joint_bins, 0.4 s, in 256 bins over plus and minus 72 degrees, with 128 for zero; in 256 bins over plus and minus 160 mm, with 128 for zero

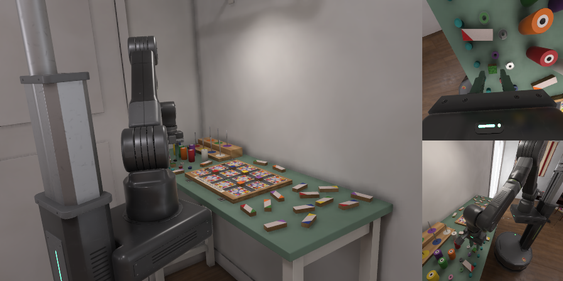R joints -49 59 66 0 54 -12, 507 421 43, 0 0 -100, 88 -48 0, 34. Torso joints 475. Base. Camera -456 -707 478, 72 66 -24, 66 -75 -6

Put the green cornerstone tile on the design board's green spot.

128 132 128 128 125 128 0 128 128 128 128
